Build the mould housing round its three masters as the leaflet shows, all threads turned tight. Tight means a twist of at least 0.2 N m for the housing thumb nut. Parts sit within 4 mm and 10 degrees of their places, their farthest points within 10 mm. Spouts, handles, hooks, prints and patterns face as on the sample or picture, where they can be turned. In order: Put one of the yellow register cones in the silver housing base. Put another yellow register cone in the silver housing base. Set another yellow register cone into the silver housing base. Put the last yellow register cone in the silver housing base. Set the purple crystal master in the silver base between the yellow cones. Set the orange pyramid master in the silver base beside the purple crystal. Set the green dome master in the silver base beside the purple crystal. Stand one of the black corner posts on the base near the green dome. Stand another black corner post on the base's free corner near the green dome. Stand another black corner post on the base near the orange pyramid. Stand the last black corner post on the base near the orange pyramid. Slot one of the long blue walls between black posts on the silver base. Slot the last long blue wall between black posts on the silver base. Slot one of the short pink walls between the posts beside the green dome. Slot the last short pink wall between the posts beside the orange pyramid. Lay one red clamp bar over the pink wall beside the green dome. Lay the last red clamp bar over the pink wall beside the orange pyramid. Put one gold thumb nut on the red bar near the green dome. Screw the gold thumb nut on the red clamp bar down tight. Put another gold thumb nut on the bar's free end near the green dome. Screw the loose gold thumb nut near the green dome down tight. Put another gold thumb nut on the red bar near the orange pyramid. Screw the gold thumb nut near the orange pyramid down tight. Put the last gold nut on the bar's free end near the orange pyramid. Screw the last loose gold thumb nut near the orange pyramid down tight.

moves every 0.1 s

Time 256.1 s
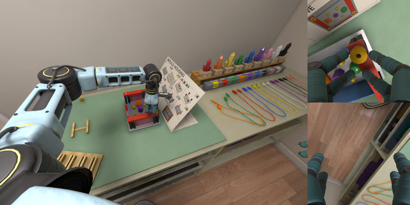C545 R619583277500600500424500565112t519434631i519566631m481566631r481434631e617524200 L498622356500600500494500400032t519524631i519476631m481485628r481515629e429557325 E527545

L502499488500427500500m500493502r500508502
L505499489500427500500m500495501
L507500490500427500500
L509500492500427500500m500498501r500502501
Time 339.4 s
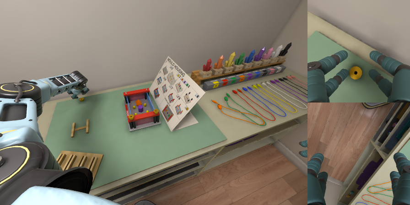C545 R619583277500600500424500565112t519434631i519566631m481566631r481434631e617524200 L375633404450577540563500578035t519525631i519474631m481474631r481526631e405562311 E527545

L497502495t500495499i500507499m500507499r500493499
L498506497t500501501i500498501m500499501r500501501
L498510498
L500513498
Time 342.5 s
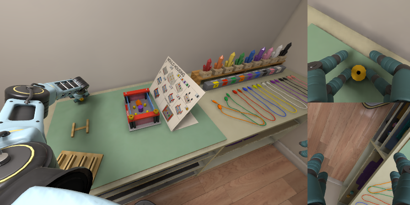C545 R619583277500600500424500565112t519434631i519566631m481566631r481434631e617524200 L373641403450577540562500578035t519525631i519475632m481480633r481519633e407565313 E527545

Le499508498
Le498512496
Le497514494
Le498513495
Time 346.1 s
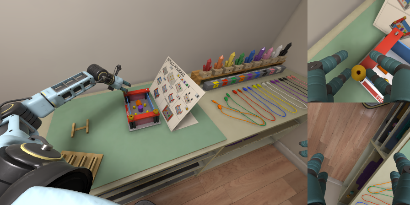C545 R619583277500600500424500565112t519434631i519566631m481566631r481434631e617524200 L457615398532577555586501449035t519525631i519474632m481480633r481519633e398573301 E527545

L510501498500505500500
hold
hold
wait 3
L499500499
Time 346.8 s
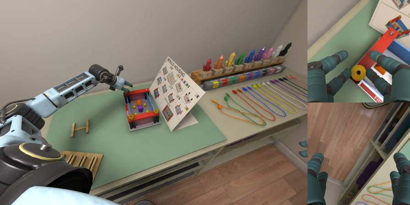C545 R619583277500600500424500565112t519434631i519566631m481566631r481434631e617524200 L458616398534577555585501447035t519525631i519474632m481480633r481519633e400575302 E527545

hold
hold
L499499499
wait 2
L499500498
L499502497501500499500
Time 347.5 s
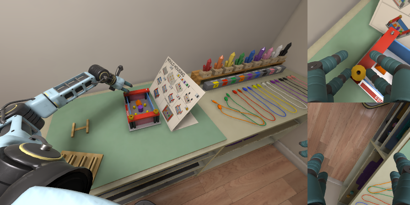C545 R619583277500600500424500565112t519434631i519566631m481566631r481434631e617524200 L458616398534577555585501447035t519525631i519474632m481480633r481519633e400575302 E527545

L499504497501501498500
L499505497
L500505497501500499500
L500504498
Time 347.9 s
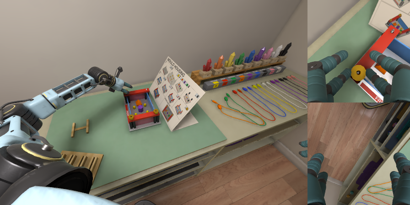C545 R619583277500600500424500565112t519434631i519566631m481566631r481434631e617524200 L458618397535576555584500446035t519525631i519474632m481480633r481519633e399574301 E527545

hold
L500501498
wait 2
Lm500505498r500497498
Lm500502499r500498499
Lm500501500r500500501
Lt500503500i500497500m500498500r500502500
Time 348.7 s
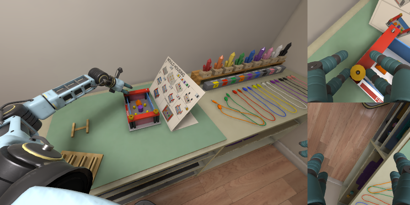C545 R619583277500600500424500565112t519434631i519566631m481566631r481434631e617524200 L458618397535575556585500447035t519525631i519474632m481478633r481519632e399574301 E527545

Lt500505500i500495500m500496500r500504500
Lm500490499r500511499
Lt500501500i500499500m500493499r500509499
L500499499t500499500m500496499r500505499
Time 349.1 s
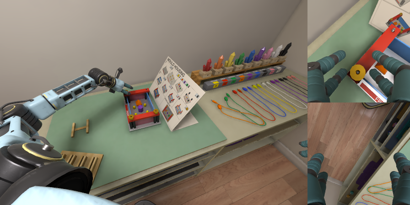C545 R619583277500600500424500565112t519434631i519566631m481566631r481434631e617524200 L458619397535575556585500447043t519529631i519471632m481470632r481528632e399574301 E527545

Lm500500499
L500495499500499500500m500501499
L500489499499496500500m500501499
L501488499497488501500
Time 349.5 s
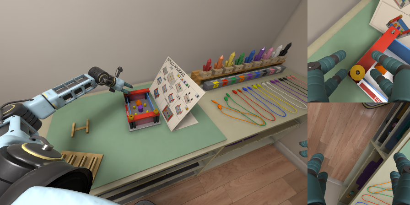C545 R619583277500600500424500565112t519434631i519566631m481566631r481434631e617524200 L458617397533576556586500449041t519528631i519471632m481471631r481528631e399574301 E527545

L502491499495477502500m500501500
L503495500494469503500
L503497500493465503500r500499500
L503498501492463502500
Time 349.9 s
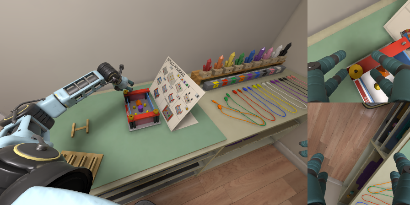C545 R619583277500600500424500565112t519434631i519566631m481566631r481434631e617524200 L458615397510581557599499484041t519528631i519471632m481472631r481528631e404578305 E527545

L503498501491461501500
L502499501491460500500
L503499500491459499500
L503499500490457498500e544498526
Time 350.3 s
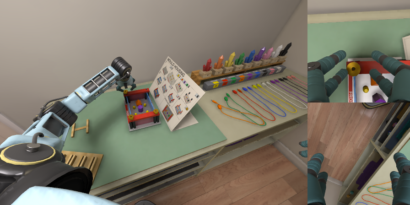C545 R619583277500600500424500565112t519434631i519566631m481566631r481434631e617524200 L458615398485587546595499532041t519528631i519471632m481472631r481528631e417583313 E527545

L503499501490455496500e541485527
L502499502491452494500e537475526
L501498502492450493500e537471524
L500498502493449491500e538473520
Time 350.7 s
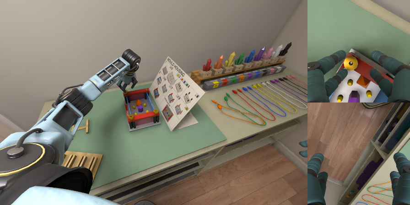C545 R619583277500600500424500565112t519434631i519566631m481566631r481434631e617524200 L459616398472593525566500575041t519528631i519471632m481472631r481528631e431577322 E527545

L500498502494449490500
L500499502496449489500
L500500501498449489500
L499500500500448488500
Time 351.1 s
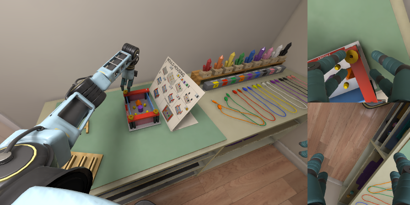C545 R619583277500600500424500565112t519434631i519566631m481566631r481434631e617524200 L459616399478598500501500600041t519528631i519471632m481472631r481528631e444569327 E527545

L499500499502448488500
L498501499504448489500
L498502499506449489500
L498501499506454491500
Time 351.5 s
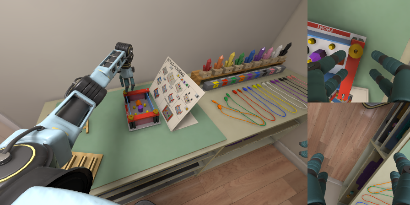C545 R619583277500600500424500565112t519434631i519566631m481566631r481434631e617524200 L459616399494600496441500581041t519528631i519471632m481472631r481528631e445568327 E527545

L498500498506463493500
L499500498504475496500
hold
hold
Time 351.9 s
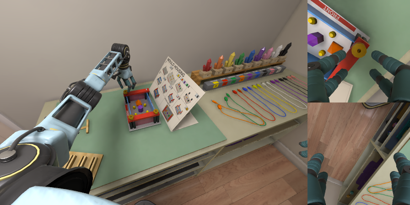C545 R619583277500600500424500565112t519434631i519566631m481566631r481434631e617524200 L459616399500600500420500560041t519528631i519471632m481472631r481528631e440571326 E527545

hold
hold
hold
L499503498
L498508498501499500500
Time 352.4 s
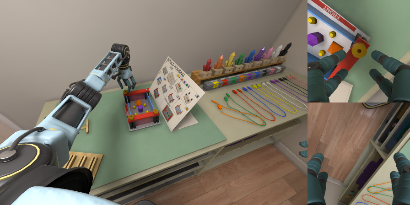C545 R619583277500600500424500565112t519434631i519566631m481566631r481434631e617524200 L459617399500600500420500560041t519528631i519471632m481472631r481528631e440572326 E527545

L498511499
L499511499
L499508498
L500505498
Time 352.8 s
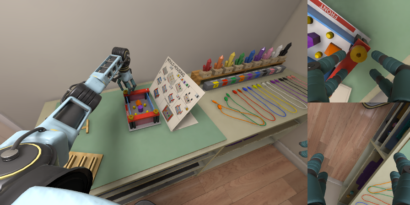C545 R619583277500600500424500565112t519434631i519566631m481566631r481434631e617524200 L459621399500600500420500560041t519528631i519471632m481472631r481528631e439573325 E527545

hold
hold
hold
Lt500494500i500506500m500505500r500494500
hold
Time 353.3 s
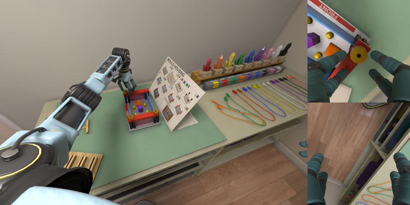C545 R619583277500600500424500565112t519434631i519566631m481566631r481434631e617524200 L459621399500600500420500560036t519525631i519474632m481474631r481525632e439574325 E527545

Lt500494500i500506500m500505500r500494500
Lt500494500i500506500m500505500r500494500
Li500506500m500505500
Lt500497499i500504499m500504499r500496499
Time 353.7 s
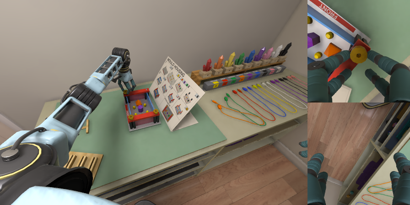C545 R619583277500600500424500565112t519434631i519566631m481566631r481434631e617524200 L459621399500600500420500560025t519520632i519479632m481480631r481519631e439574325 E527545

Lt500494497i500509496m500508497r500491496
Lt500490496i500515494m500513495r500486494
L500499498500504499500i500516494m500512495
L502500496500523499500t500490497
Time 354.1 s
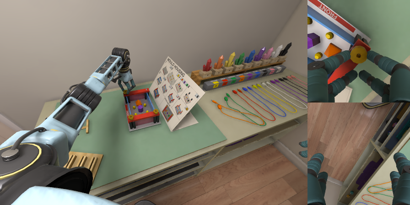C545 R619583277500600500424500565112t519434631i519566631m481566631r481434631e617524200 L459621399500600500422500562023t519519631i519480631m481492627r481507626e439574325 E527545

L504500493500545500500m500504499
L505501490500561500500m500502500
L504501489500566500500
L502501488500567500500
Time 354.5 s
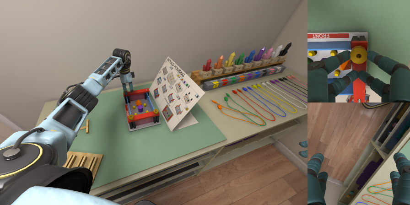C545 R619583277500600500424500565112t519434631i519566631m481566631r481434631e617524200 L461622396500600500482500598023t519519631i519481631m481492627r481506626e436574324 E527545

L499501488500568500500
L497501488500568500500
L495501489500568500500
L493500490499567500500t500491497i500514495m500501499r500499500
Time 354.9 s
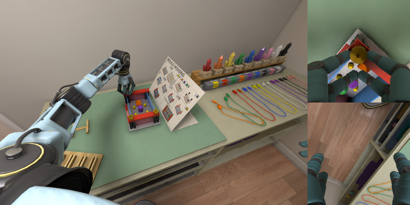C545 R619583277500600500424500565112t519434631i519566631m481566631r481434631e617524200 L460622392500600501562500579023t519519631i519481631m481492627r481506626e430575322 E527545

L491500491499567500500
L490500493499568499500
L488501495500568499500
L488500498500568499500
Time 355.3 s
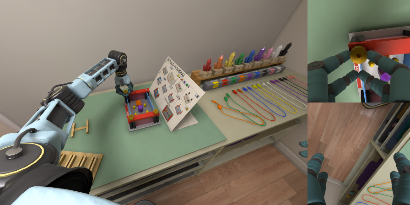C545 R619583277500600500424500565112t519434631i519566631m481566631r481434631e617524200 L456622390501600500600499507023t519519630i519481631m481492627r481507627e425573321 E527545

L488500500500567500500e497499499
L489500502500567500500i500515494r500498499
L490501504500567500500
L491500506500568500500
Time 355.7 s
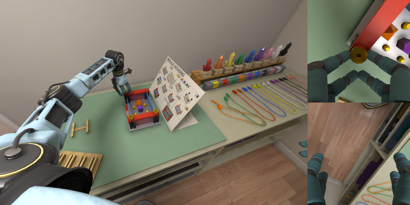C545 R619583277500600500424500565112t519434631i519566631m481566631r481434631e617524200 L453622392501600500573499431023t519519630i519480630m481492627r481506626e423572321 E527545

L493500508500568500500
L495500509500568500500
L497500509501564500500
L498500506501545500500
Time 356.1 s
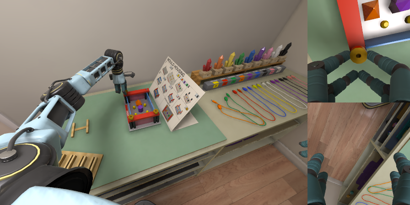C545 R619583277500600500424500565112t519434631i519566631m481566631r481434631e617524200 L451622395501600500501500400023t519519630i519480630m481492627r481506626e426570322 E527545

hold
hold
hold
hold
Lt500493498i500512497
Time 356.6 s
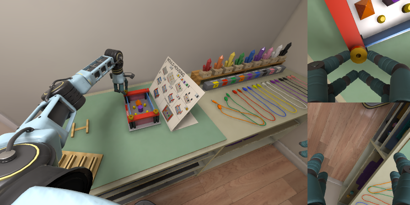C545 R619583277500600500424500565112t519434631i519566631m481566631r481434631e617524200 L451622396501600500489500401023t519519630i519480630m481492627r481506626e426569323 E527545

L499500498500495501500t500498499i500504499m500501500r500499500
L499500495500475501500t500501500i500499500m500499500r500501500
L500500491500453501500t500503500i500497500m500497500r500503500
L502500489500437500500t500503500i500497500m500496500r500504500
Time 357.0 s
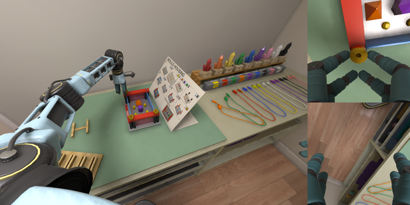C545 R619583277500600500424500565112t519434631i519566631m481566631r481434631e617524200 L451622394500600500515500401027t519521630i519478631m481491627r481507626e425570322 E527545

L504499489501430500500
L507499490501428500500i500500499
L509499491500428500500i500501500m500493503r500509503
L510499494500428500500m500492503r500509503e506508500
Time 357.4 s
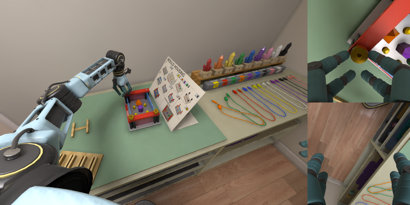C545 R619583277500600500424500565112t519434631i519566631m481566631r481434631e617524200 L454622391500600500591500458030t519523630i519477630m481485628r481514628e423572321 E527545

L511499496500428500500t500500501i500500501m500492503r500509503e509509501
L512500499501428500500m500494502r500507502
L511500501501428500500i500499500m500496501
L510500503501429500500m500497501r500503501
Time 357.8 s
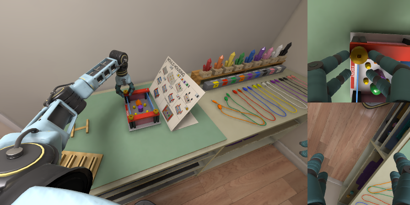C545 R619583277500600500424500565112t519434631i519566631m481566631r481434631e617524200 L458622391499600500594501533030t519523631i519477631m481479630r481521630e426574321 E527545

L509499505500429499500t500501500r500502501
L507499508500428500500
L505499509501428500500m500499500r500501500
L503499510501428500500m500499500r500501500
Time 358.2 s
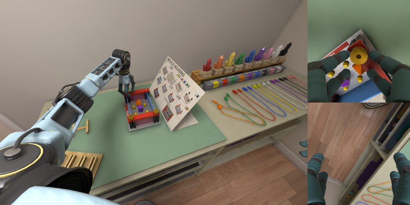C545 R619583277500600500424500565112t519434631i519566631m481566631r481434631e617524200 L460622394500600500534500594032t519524631i519476631m481477631r481523631e432574323 E527545

L500499510501429500500
L498499510501428500500
L495499509500428500500
L493500508500428500500
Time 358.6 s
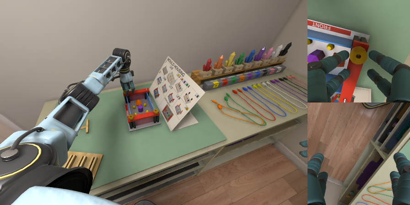C545 R619583277500600500424500565112t519434631i519566631m481566631r481434631e617524200 L460622398500600500448500586032t519524631i519476631m481477631r481523631e437573325 E527545

L491499506501429500500e513499504
L490499504501429500500
L489499501501429500500
L488500499500428500500
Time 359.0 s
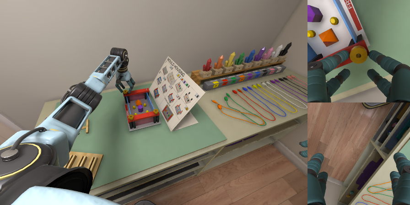C545 R619583277500600500424500565112t519434631i519566631m481566631r481434631e617524200 L457622400500600500401500515032t519524631i519476631m481477631r481523631e439573325 E527545

L488500497500428500500
L488499495500428500500
L490499493500433500500
L494499493500453500500
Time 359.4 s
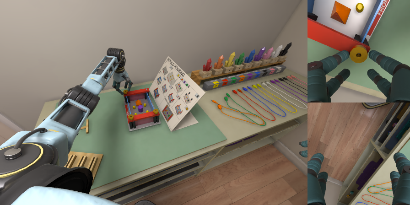C545 R619583277500600500424500565112t519434631i519566631m481566631r481434631e617524200 L452622399500600500432500427032t519524631i519476631m481477631r481523631e437575324 E527545

L497500495500476500500
hold
hold
hold
L500499499500502500500t500494500i500504500m500505500r500495500
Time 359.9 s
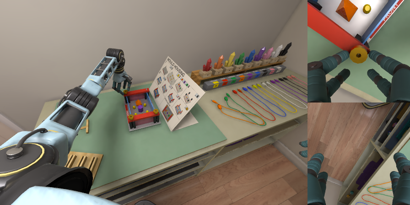C545 R619583277500600500424500565112t519434631i519566631m481566631r481434631e617524200 L452622398500600500441500419032t519524631i519476631m481477631r481523631e436576323 E527545

L500499499500506500500
L502499502500525500500i500504500r500495500
L505499504500546500500t500498499m500502499r500498499
L509499504500563500500t500494497i500509497m500507497r500493497
